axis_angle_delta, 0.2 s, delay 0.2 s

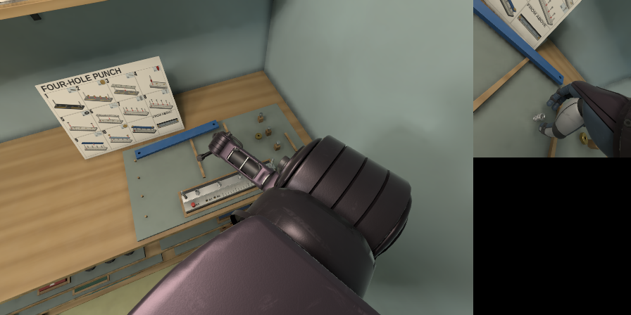R 428 -337 61, -7 -10 -99, 83 -56 -1, 32, tips 13 17 105, 19 61 106, 5 61 105, -8 34 55, -18 32 50. Base. Head -48 60. Camera 94 -52 761, 33 -37 -87, -75 -67 0

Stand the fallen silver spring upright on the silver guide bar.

position: -0.1 0.0 -1.0; rotation: -0.69 0.24 0.69 0.2; gripper: 1.8; thumb: 0.0 0.5 -0.1; index: 0.0 -0.3 -0.1; middle: 0.0 -0.2 -0.1; ring: -0.1 0.0 0.0; little: 0.1 0.0 -0.1
head: 0.1 -0.1
